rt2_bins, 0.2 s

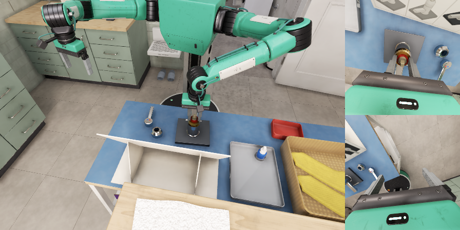R 699 -240 301, 0 0 -100, 0 -100 0, 110. L 595 252 123, 0 1 -100, 32 -95 -1, 32. Camera 1162 432 759, -61 -31 -72, -44 90 -1

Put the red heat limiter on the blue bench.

0 128 128 128 128 128 128 0 128 128 138 128 129 127 213
